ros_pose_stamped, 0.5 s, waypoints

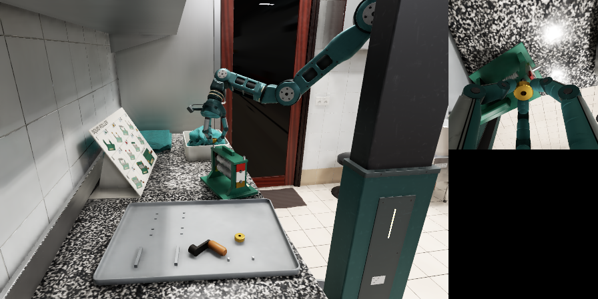R 276 478 1027, 0 0 -100, 75 -66 0, 25, tips 0 -20 152, 18 10 153, -18 10 153. Base. Camera -788 594 1358, 93 -14 -33, -15 -99 1
pose: {position: {x: 0.2764, y: 0.4775, z: 1.0270}, orientation: {x: -0.912, y: -0.409, z: 0.001, w: 0.001}}
gripper: {position: 0.0246}
thumb: {thumb_x: 0.0000, thumb_y: -0.0204, thumb_z: 0.1520}
index: {index_x: 0.0179, index_y: 0.0104, index_z: 0.1529}
middle: {middle_x: -0.0179, middle_y: 0.0103, middle_z: 0.1531}
base: {forward: 0.0000, left: 0.0000, turn_left: 0.000}

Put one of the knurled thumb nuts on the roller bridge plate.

pose: {position: {x: 0.2783, y: 0.4774, z: 1.0158}, orientation: {x: -0.912, y: -0.409, z: -0.007, w: -0.016}}
gripper: {position: 0.0102}
thumb: {thumb_x: 0.0000, thumb_y: -0.0134, thumb_z: 0.1489}
index: {index_x: 0.0073, index_y: 0.0046, index_z: 0.1478}
middle: {middle_x: -0.0074, middle_y: 0.0036, middle_z: 0.1478}
